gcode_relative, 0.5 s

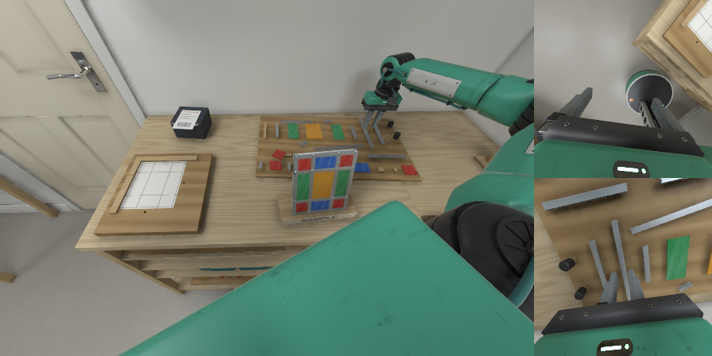R 505 -691 60, 0 0 -100, 50 87 0, 20. L 384 400 274, 0 0 -100, 0 -100 0, 110. Base. Head -28 52. Camera 120 -36 549, 54 -29 -79, -47 -88 0

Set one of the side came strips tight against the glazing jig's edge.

T1 G91 G1 X-0.1 Y0.8 Z-24.8 A0.0 B0.0 C0.0 S19.9
